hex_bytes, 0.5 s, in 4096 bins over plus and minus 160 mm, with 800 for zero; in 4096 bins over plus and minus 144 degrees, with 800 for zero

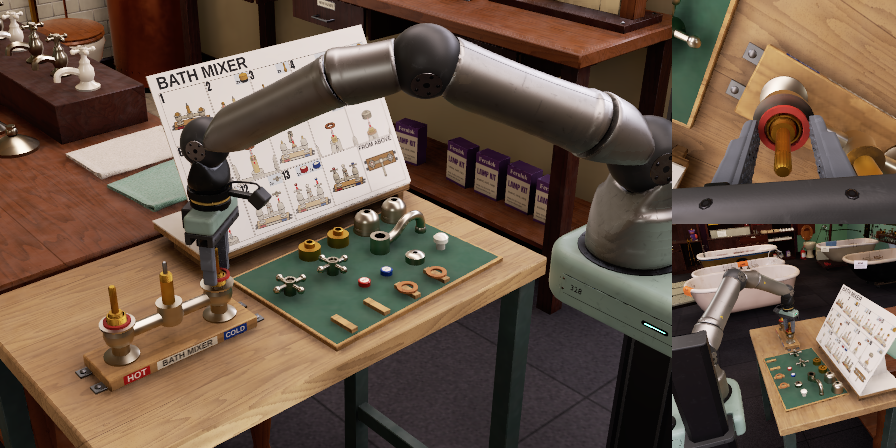R -203 753 1276, 0 100 0, -27 0 -96, 41. Base. Camera 1680, -1 47 89, 100 1 0

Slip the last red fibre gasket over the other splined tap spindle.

7FF7FD885800800800B7E800800800
